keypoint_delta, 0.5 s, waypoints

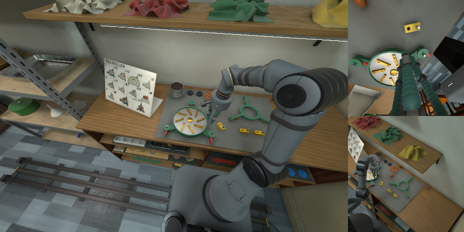R 226 574 399, 0 100 1, 83 1 -56, 23. Base. Camera 675, 0 81 59, 100 0 0

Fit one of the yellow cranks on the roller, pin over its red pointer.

R582501482501500500499500497 B500500500
